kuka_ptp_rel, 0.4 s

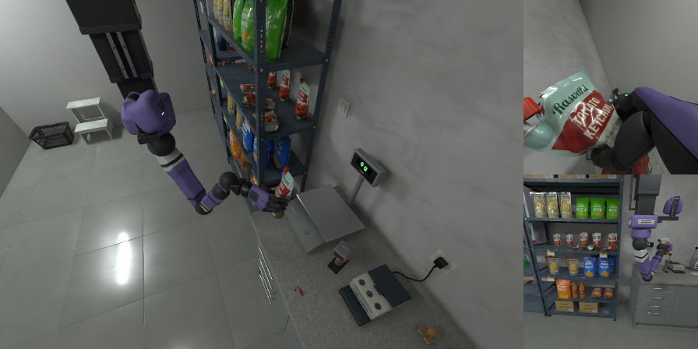R joints -37 21 132 -14 -69 73, 418 404 407, 22 90 -38, 94 -9 32, 41, tips 17 11 123, 20 68 123, 4 65 124, -13 68 120, -29 61 108. Torso joints 363. Base. Camera 900 130 1101, -66 25 -71, 36 93 0

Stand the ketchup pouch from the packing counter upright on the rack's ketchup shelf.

PTP_REL {A1 -6.35, A2 -1.64, A3 5.15, A4 17.39, A5 -1.06, A6 -3.11}
GRIP(25.4)
